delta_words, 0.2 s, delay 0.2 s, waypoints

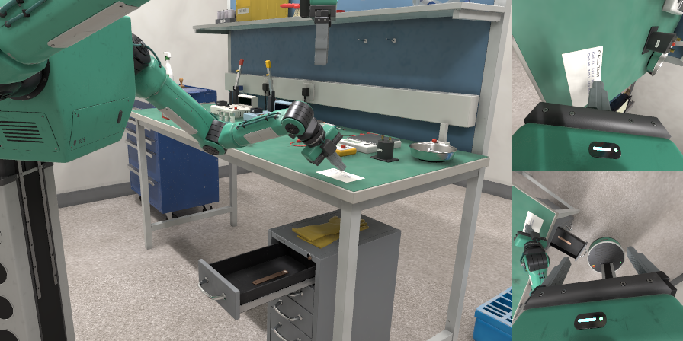R 130 17 863, 0 100 0, -18 0 -98, 110. L 249 328 1187, 65 71 26, 65 -70 29, 0. Camera 1256, 0 28 96, 100 0 0

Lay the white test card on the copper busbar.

R right 0 tipaway 0 L left 5 down 17 near 3 tipaway 0
